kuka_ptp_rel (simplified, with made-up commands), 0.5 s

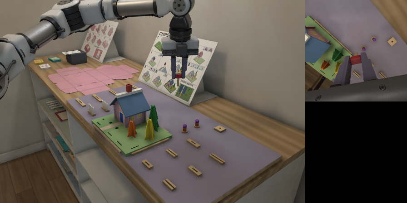R joints -38 107 85 90 79 96 69, 788 -63 218, 6 8 -99, 85 -52 1, 21. Torso joints 635. Base. Camera 270 -667 481, 51 75 -42, 82 -57 -1

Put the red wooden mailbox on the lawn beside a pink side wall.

PTP_REL {A1 -22.27, A2 -3.48, A3 -10.27, A4 21.51, A5 -1.54, A6 1.59, A7 26.54}
GRIP(17.5)
